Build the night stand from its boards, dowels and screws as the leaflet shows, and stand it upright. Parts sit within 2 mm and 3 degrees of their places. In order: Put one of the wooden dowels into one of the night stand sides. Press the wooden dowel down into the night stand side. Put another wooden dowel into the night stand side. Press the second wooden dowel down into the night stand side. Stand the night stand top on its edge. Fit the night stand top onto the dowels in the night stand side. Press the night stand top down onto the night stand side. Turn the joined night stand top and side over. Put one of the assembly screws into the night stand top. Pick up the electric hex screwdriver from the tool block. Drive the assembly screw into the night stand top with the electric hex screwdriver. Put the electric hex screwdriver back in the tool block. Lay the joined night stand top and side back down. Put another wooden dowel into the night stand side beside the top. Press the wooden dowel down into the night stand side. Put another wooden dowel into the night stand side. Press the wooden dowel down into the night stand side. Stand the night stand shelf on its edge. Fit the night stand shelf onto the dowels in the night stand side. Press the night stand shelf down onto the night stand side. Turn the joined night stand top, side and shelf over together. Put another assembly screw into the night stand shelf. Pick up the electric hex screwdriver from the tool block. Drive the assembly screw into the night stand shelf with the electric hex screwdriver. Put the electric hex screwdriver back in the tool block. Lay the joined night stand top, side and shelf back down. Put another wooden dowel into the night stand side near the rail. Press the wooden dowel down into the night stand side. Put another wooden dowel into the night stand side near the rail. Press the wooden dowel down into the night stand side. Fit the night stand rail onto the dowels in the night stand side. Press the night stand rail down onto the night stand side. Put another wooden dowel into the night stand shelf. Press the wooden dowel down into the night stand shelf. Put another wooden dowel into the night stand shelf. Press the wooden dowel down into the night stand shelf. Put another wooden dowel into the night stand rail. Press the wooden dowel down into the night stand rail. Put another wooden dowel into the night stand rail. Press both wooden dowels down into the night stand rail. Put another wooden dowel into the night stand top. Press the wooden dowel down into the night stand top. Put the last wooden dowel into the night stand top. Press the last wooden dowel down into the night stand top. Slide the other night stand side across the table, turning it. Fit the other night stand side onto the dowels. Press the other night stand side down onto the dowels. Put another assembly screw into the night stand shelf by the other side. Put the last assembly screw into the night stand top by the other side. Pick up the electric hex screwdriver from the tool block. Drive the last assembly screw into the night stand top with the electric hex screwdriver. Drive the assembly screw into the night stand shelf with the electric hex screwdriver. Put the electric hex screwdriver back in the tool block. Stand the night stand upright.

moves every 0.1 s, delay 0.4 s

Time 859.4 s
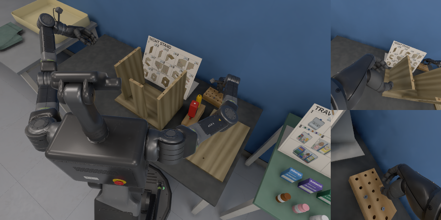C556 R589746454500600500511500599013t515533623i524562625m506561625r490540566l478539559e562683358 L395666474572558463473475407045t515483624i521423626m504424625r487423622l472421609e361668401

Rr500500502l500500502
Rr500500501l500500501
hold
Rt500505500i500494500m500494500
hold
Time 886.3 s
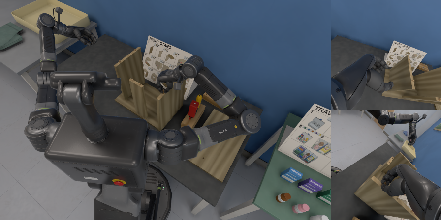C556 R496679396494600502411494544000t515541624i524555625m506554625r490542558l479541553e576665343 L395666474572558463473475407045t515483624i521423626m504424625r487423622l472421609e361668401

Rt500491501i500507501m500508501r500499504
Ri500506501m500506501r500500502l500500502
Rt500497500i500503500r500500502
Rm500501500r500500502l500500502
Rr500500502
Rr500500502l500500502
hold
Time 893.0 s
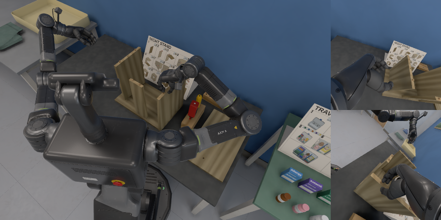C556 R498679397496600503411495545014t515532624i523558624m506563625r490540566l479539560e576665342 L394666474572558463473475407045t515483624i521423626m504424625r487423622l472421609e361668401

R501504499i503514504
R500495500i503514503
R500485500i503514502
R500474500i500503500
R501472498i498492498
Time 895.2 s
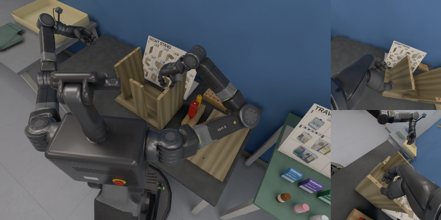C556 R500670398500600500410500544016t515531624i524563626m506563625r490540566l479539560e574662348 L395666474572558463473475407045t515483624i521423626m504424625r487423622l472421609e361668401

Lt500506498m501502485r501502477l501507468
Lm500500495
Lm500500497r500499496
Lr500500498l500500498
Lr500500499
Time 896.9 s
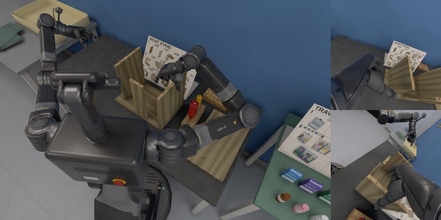C556 R500670398500600500410500544071t515488623i515605624m506543577r490540566l479539560e574662348 L395666474572558463473475407071t515512623i515395624m506457575r490460566l478461560e361668401

R499478498e493494506 L500478498e507478500
R499472499e492489507 L500471498e509469500
R500473499e493486506 L500472499e508469500
R500477500e494487504 L500477499e506473500
R500481500e495488502 L500481500e506476499
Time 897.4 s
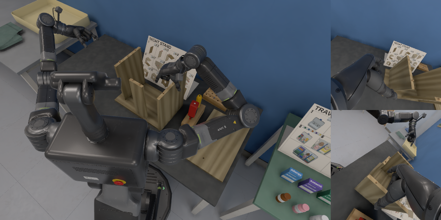C556 R500668398500600500410500544072t515488623i515606624m506543574r490540566l479539560e574661348 L395665474572558463473475407071t515512623i515395624m506457575r490460566l478461560e361667401

R500485499e496489500 L499486500e505479499
R500492499e497495499 Le505487499
Re498500500
hold
hold
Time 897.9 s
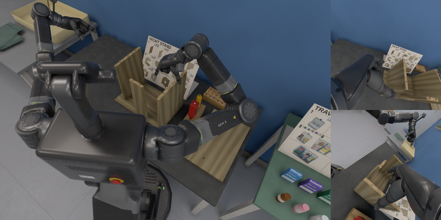C556 R500657398500600500410499544072t515488623i515606624m506543574r490540566l479539560e570655351 L395653474572558463473475407071t515512623i515395624m506457575r490460566l478461560e365653401

hold
hold
hold
B500500498
B500500490
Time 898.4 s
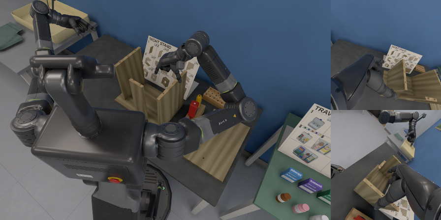C556 R500655398500600500410500544072t515488623i515606624m506543574r490540566l479539560e570654351 L395652474572558463473475407071t515512623i515395624m506457575r490460566l478461560e366650400

B500501478
B499501464
B499502452
B499502440
B499503432
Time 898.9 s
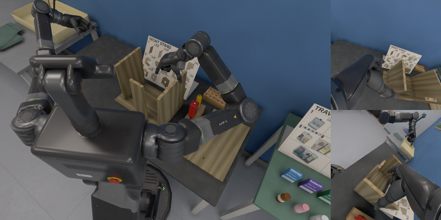C556 R501655397500600500411500546072t515488623i515606624m506543574r490540566l479539560e570654350 L398651475572558462471475408071t515512623i515395624m506457575r490460566l478461560e367650401

B499503426
B499503423
B499502424
B499502425
B499503428
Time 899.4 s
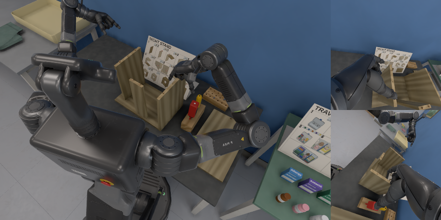C556 R516655383500600500422500563072t515488623i515606624m506543574r490540566l479539560e573654326 L430651481562558448453475415071t515512623i515395624m506457575r490460566l478461560e383650414

B499503435
B500502444
B500501455
B500501468
B499501481
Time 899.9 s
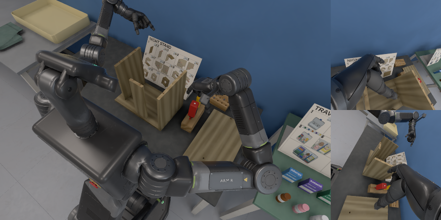C556 R531655361500600500442500582072t515488623i515606624m506543574r490540566l479539560e570654289 L475651478546558433432475431071t515512623i515395624m506457575r490460566l478461560e412650426

hold
hold
hold
hold
hold
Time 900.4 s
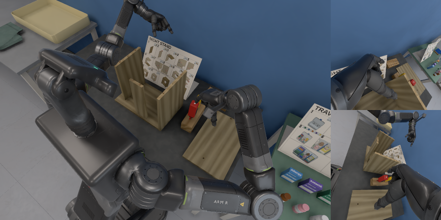C556 R536655349500600500453500588072t515488623i515606624m506543574r490540566l479539560e565654271 L495651473537558428424475441071t515512623i515395624m506457575r490460566l478461560e428650430

hold
hold
hold
hold
hold
hold
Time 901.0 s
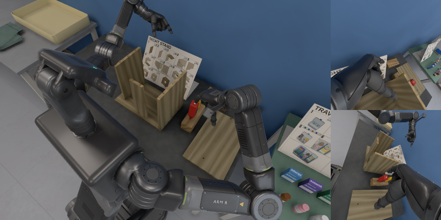C556 R535655350500600500453500588072t515488623i515606624m506543574r490540566l479539560e565654271 L495651473537558428424475440071t515512623i515395624m506457575r490460566l478461560e428650430

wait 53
R501504504500503500500t500509502i500489502 L495497488t500490501i500505501
R503509509500506501500 L489495475i500510501
R505516515500510502500t500508501 L482493461t500491501i500505501e481543495
R507520518500512503500t500504500 L478490451i500502499e468541496
R509522519500513503500 L476490444t500496501i500499500e457534498
R510522519500513502500t500507501i500490501m500500499r500500499l500500499 L476490442t500490501i500508501m500500498r500499498l501500498e452524499
R512523518500514502500t500501500i500499500m500501500r499500500l500501500 L476490443t500498500i500502500m500500499r500499500l501500500e449514500
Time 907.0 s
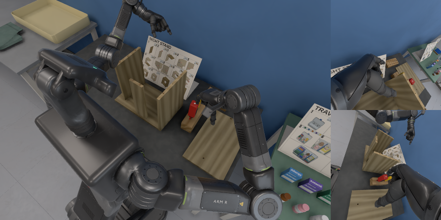C556 R536657351500600500456500590061t515494625i515597625m506543574r490540566l479539560e565655271 L493651469537558428424475440060t515504624i515402626m506457575r490460566l478461560e427656429

R512523517501514503500t500506500i500494500r500500499l500500499 L477490443t500494500i500507500m500500499r500500499l500500499e449506500
R513524516501514503500t500498499i500505499m500500501r500500501l500500501 L480492441t500506499i500497499m500500501r500500501l500500501e459506497
R514524515500514503500 L484495439
R515524514500514503500 L492500440500501500500
R516525514500514503500 L500507440t500502500i500499500
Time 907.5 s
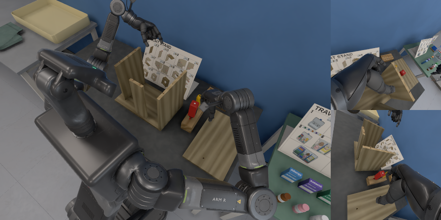C556 R540667360495600500476499597050t515502625i515589626m506543574r490540566l479539559e564660273 L482647444538559429424476440048t515495625i515408626m506457573r490460565l479461559e407671428

R516525514501513502500l500500499 L510514443501502501500
R516526513500513502500 L518519445501502501500
R516526512501514503500 L525523449502502501500
R516526512501514503500 L528525452502502500500
R516526512500514503500 L529526454502502500500e527518489
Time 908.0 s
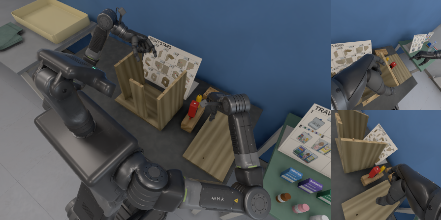C556 R547679368490599502499498600054t516500624i515594625m506543575r490540567l479539560e562665273 L476646417537559429424476440055t515501624i515406625m506457574r490460566l479461560e394676426

R517527512500513503500 L529526454502502500500e530518487
R517527512500513503500 L529526454502502501500
R517527511501514503500 L529526454502502501500
R516527511501514503500 L529526454502501501500
R516528510500514503500 L529526454502501500500
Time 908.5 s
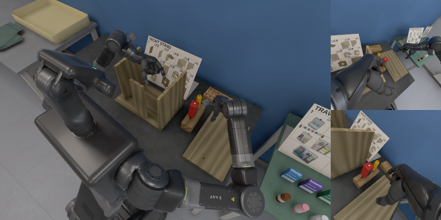C556 R555692374485599505522498598054t515500624i515594625m506543575r490540567l478539559e560671274 L488657392534562429422476441055t515501624i515406625m506457574r490460566l479461560e402683422

R517528511500513503500 L529526454502501500500
R517528511500514503500 L529526454502502500500
R516528511500514503500 L528526454503502501500
R516528511500514503500 L528527454503501501500e529507480
R515528511500513503500 L527529456503501501500e525502485
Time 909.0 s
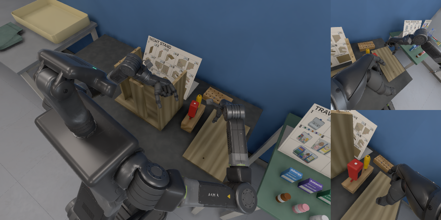C556 R564706380481598509543500590054t515500624i515594625m506543575r490540567l478539559e557677277 L502671370531565431421477443055t515501624i515406625m506457574r490460566l479461560e417691414

R516528511500514503500 L526533459504502501500e522503483
R515527511500514503500 L523539466505504502500e517506481
R515527511501514503500 L520546472507505502500e512509481
R515528511500513503500 L515552481509506503500e505508486
R515527511500513503500 L511555489510507503500e501507490
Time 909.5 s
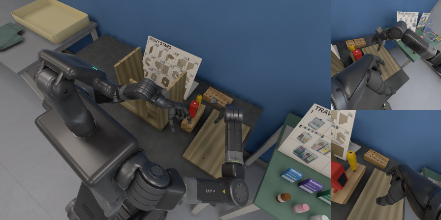C556 R572720386477596513562504578054t515500624i515594625m506543575r490540567l478539559e554682283 L516684348528568432420478444055t515501624i515406625m506457574r490460566l479461560e432695404

R515526512500514503500 L507557496511508504500e498505494
R514526511500514503500 L504559500511508504500e498505496
R514524511500513503500 L503559502512508504500e499504495
R513523511500513503500 L503559502512508504500e501504494
R513520511500512503500 L503558501512508504500e504503491
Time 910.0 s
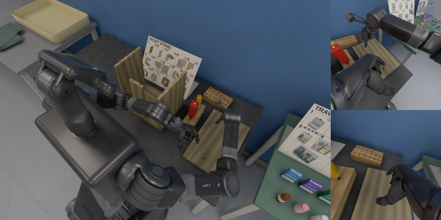C556 R580734391475595519578508563054t515500624i515594625m506543575r490540567l478539559e549687291 L525707336519577439416481449055t515501624i515406625m506457574r490460566l479461560e437699396

R510519509500511503500 L502556502512507504500e506503490
R508515507500509502500 L501546502510506503500
R505510506500506501500 L501533501507505502500
R503505503500503500500 L500517500
L499506500
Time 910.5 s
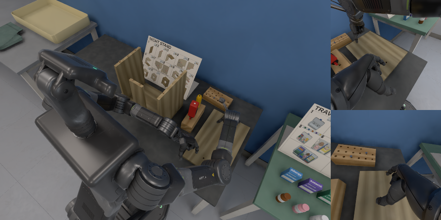C556 R587746397474593524589513544054t515500624i515594625m506543575r490540567l478539559e545688303 L527736337506588454411484458055t515501624i515406625m506457574r490460566l479461560e437700394

hold
hold
hold
hold
hold
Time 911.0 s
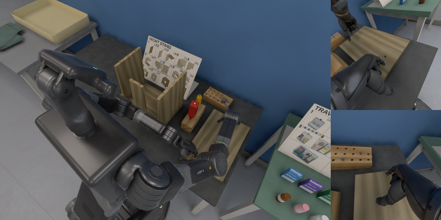C556 R590752399474593527592516536054t515500624i515594625m506543575r490540567l478539559e543688309 L528751337500593463408485463055t515501624i515406625m506457574r490460566l479461560e439702390

R498498500
hold
hold
hold
R499498500
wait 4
R499505500 L499506500
R499512500 L499512500
R498514500 L499515499
R498512500 L499512500
R499510499 L499509500
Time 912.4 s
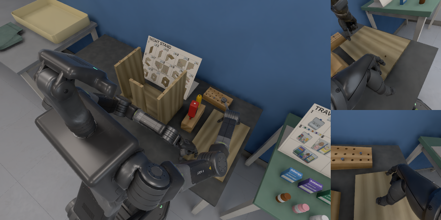C556 R590751399474593527592515536054t515500624i515594625m506543575r490540567l478539559e543688309 L528751337500593462408485463055t515501624i515406625m506457574r490460566l479461560e438702390

R499509499 L498507500
R501509495 L496508499500499501500
R503508490499499501500i499501500 L494507499500498502500i500499500
R506508482498498502500i499502500 L491507499500496503500
R509507475498497502500i497502500 L489506499500494503500
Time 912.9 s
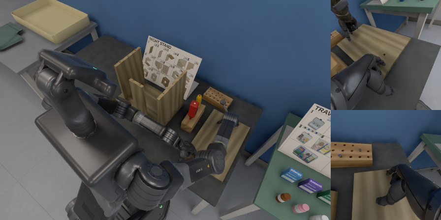C556 R590756399474593527592515536054t515500624i515593625m506543575r490540567l478539559e541688312 L528756337501593462408486463054t515501624i515407626m506457574r490460566l479461560e438703389

R509507469498496502500 L486506499499493503500
R508507466497496502500i496501500 L483506500499493503500i497506501e489505500
R507507462497496502500 L481505501500492503500i497508501
R506507460497495502500i495498500 L479505502500491503500i496510501
R504507458498495502500 L478505502499490503500i496511501
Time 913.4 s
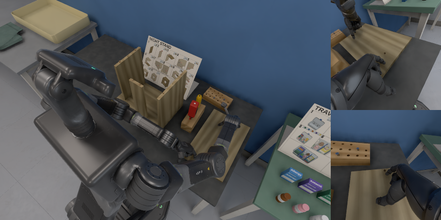C556 R592757396475593528591513539054t515500624i518594626m506543575r490540567l478539559e542689307 L526757337503593463410487459057t515501624i517401625m506457574r490460566l479461560e435705388

R502507458498495502500i495495500e508500462 L478505502499491503500i497511501
R500506459497495502500i495494500 L479505503499491503500i497510501
R498506463497495503500i495492500 L481505503499492503500i497509501
R497506471 L485506504499493503500
R496507479497498503500i497492500 L489506503
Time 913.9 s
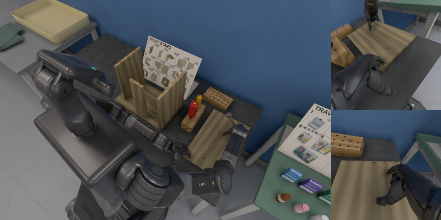C556 R596757380473593525587512547056t515500624i517599625m506543575r490540567l478539559e546691292 L519757337508593464416487448056t515501624i516403625m506457574r490460566l479461560e429708387

R496507488 L492506503500497503500
Ri498493501 Li501496500
Ri498493501 Li502494500
R497507496i498492501
Li501497499
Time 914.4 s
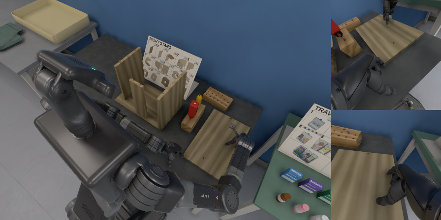C556 R596757366472593523584512553055t515500624i514596625m506543575r490540567l478539559e548691278 L512758338511593464422486439052t515501624i513412626m506457574r490460566l479461560e422711386

R497507496 Li501496499
Ri499492501
Ri499491501 L501500502
Ri499491502 Li500495499
hold
R497507496498500502500 Li500494499
Ri499491501 Li500493499
Li500492499
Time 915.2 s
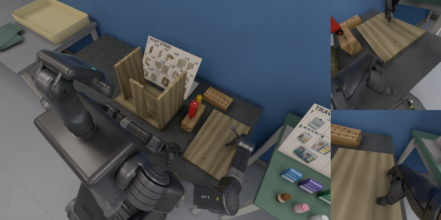C556 R596757365471593523584513553055t515500624i514595625m506543575r490540567l478539559e548690277 L511758338511593465423485438053t515501624i515409626m506457574r490460566l479461560e422711386

hold
Li501491499
Ri499491500
hold
Ri500492500 Li501491498
R496504498 L501496501500501500500i501490498
R496499498 L501488498500502500500
R497492501i499495501 L503484493500505501500i500490498
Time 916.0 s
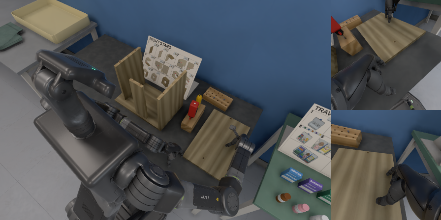C556 R596757364472593523584512553053t515500624i515593626m506543575r490540567l478539559e548691277 L511758338511593465423485438054t515501624i515408626m506457574r490460566l479461560e422711386

R499486508498502502500 L507487486500511501500e517493504
R501484517499504502500i500504500 L509493479500516502500i499504501
R502490525499505502500i501506499 L511497477500519502500i500507501
R503496530499506502500i501506499 L511498477500519502500i500507501
R503499533498506502500 L512498477500519502500
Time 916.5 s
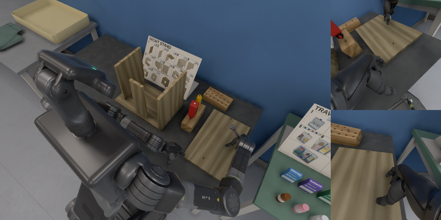C556 R596755364470593522584515553051t516500624i514587626m506543575r490540567l478539559e548690276 L512754336508593464421484441058t515501624i516398624m506457574r490460566l479461560e423710386

R503500532499506501500 L512498476500519502500
R504500532499506501500 L512498476500519502500
R503500528499506501500 L511497479500517501500e525488495
R502498523499505501500 L508498483500513501500e520489496
R500498514 L504498490500508501500
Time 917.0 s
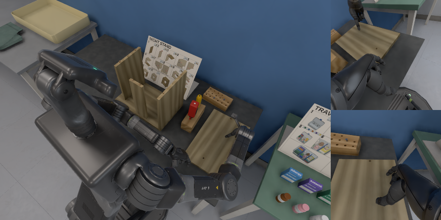C556 R598753377469592523587519545054t516500624i515594625m506543575r490540567l478539559e548689288 L517753325494593464407481467055t515501624i515405625m506457574r490460566l479461560e434706386

R500498507 L502498495500504500500
hold
L499499499
hold
hold
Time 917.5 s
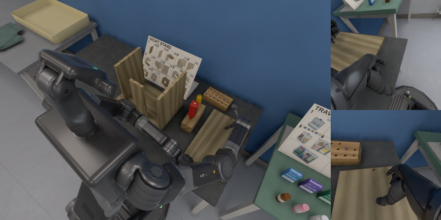C556 R599753388469592524590521538054t516500624i515594625m506543575r490540567l478539559e546685305 L521753317484593467403479489055t515501624i515405625m506457574r490460566l479461560e445701383

hold
R498499500500501500500 L498499500
L497499499
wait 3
B500500501
B504500509
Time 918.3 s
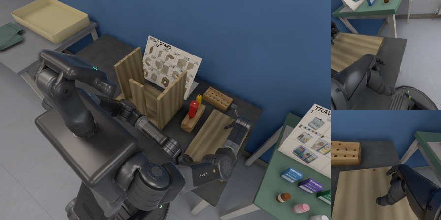C556 R599753388469592524591521537054t516500624i515594625m506543575r490540567l478539559e546685306 L521753317484593467403480489055t515501624i515405625m506457574r490460566l479461560e445701383

B512499524
R500499501 B518498535
B517498534
B510499520
hold
hold
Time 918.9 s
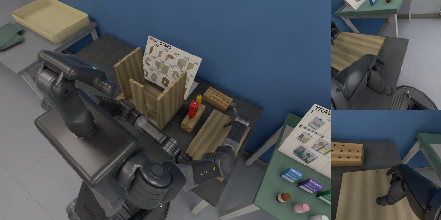C556 R598752394469592524589520540054t516500624i515594625m506543575r490540567l478539559e548685310 L522752320485593467403480486055t515501624i515405625m506457574r490460566l479461560e444701385

hold
hold
hold
hold
hold
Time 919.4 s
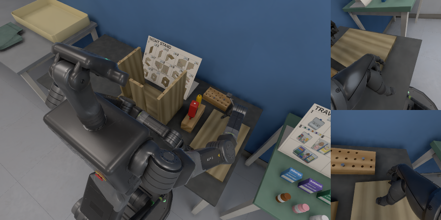C556 R596753407467592521587521545054t516500624i515594625m506543575r490540567l478539559e551685319 L525753329487593466404480480055t515501624i515405625m506457574r490460566l479461560e443701388

hold
hold
hold
hold
hold
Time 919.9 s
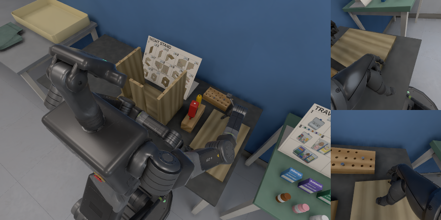C556 R596753407467592521587521545054t516500624i515594625m506543575r490540567l478539559e551685320 L525753329487593466404479480055t515501624i515405625m506457574r490460566l479461560e443701388

hold
hold
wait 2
R499505500 L499506501
R499512501 L499513502
R498515501 L500516502
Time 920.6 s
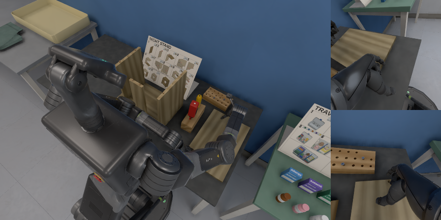C556 R596753407467592521587521545054t516500624i515594625m506543575r490540567l478539559e551685320 L525753329487593466404479480055t515501624i515405625m506457574r490460566l479461560e443701388

R497512499 L500513503
R497507497 L502507503
R495503495 L502503504
R495502493 L503500506
R494503491 L504500510
R495503492 L505500512i499497500
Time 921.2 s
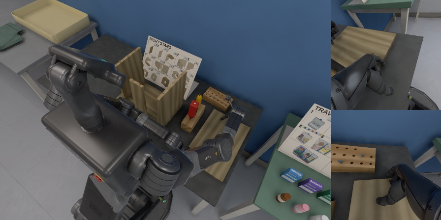C556 R596758407467592521587521545054t516500624i515594625m506543575r490540567l478539559e549685323 L525758329487593466404479480055t515501624i515405625m506457574r490460566l479461560e443702386

R496503493 L504500512i498495499
R497503495i499496501 Li497491499
Ri498493501 Li496489498
Ri498491502 L501500506i496486498
Ri497489502 Li495485497
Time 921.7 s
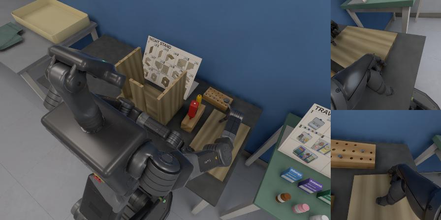C556 R594760404467592522587520546056t516500624i516598625m506543575r490540567l478539559e549688318 L527759332487593465404480481051t515501624i517412626m506457574r490460566l479461560e443702387

Ri497487502 Li495484496
Ri497486502 Li494483496
Ri497485502 Li494481495
Ri498483502 Li494480495
Ri498482503 Li494479494
Ri498481503 Li494478494
Ri498480502 Li494477493
Ri498479502 Li494476493
Rt500502500i499492501 Lt500503500i493472491
Rt500514501i500483503m500500498r500500498 Lt500505500i493469490
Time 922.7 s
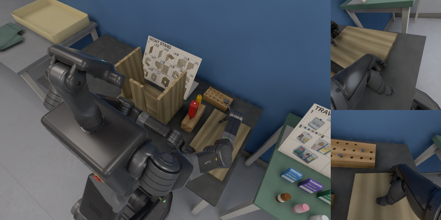C556 R594760404468592522587519546057t515500624i516600625m506543575r490540567l478539559e549689317 L527759332487593465404480482051t515501624i516412626m506457574r490460566l479461560e443702387

Rt501534498i501463501m500500497r500500497l501501498 Li494468489
Rt503551488i502440493m500500497r500500497l501500497 Li494472489
Rt504545486i502436490m500500497r500500497l501500497
Rt501520493i501447493m500500497r500500497l501500498 Li494475489
R495503492t497463508i496492500m500500503r500500502l500500502 L503500511i492475489
R496502489t496452511i493496499r500500502l500500502 L501500511502495500500
R498503486498500500500t497457506i493496499 L500500511i491474489
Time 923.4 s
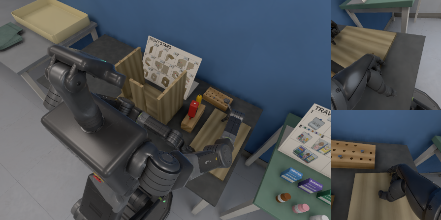C556 R595759405468592523587519546027t517529623i518599625m506543572r490540564l479540558e550688318 L527759332487593465404479482060t515506624i515404626m506457574r490460566l479461560e443702387

R500504489t497472499i494487500r500500502l500500502 Li491477490
Rt499491499i494479502 L502500509i491480491
Rt500501500i496474503 Li492482492
R499499500500500500500i496471503 L499499500500500500500
Ri496468502 Li492483492
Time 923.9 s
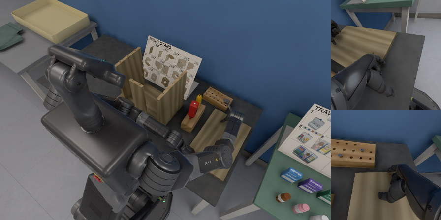C556 R595760403467592522586519547049t516510625i519604623m506543574r490540564l479539558e550689316 L526759332487593465404479482062t515506624i516401625m506457574r490460566l479461560e442702387

Ri497467501 Li493485493
Rt500501500i500469500 Li495486494
Ri501469500 Li495486494
Ri502469499 Li496486494
Ri502470499
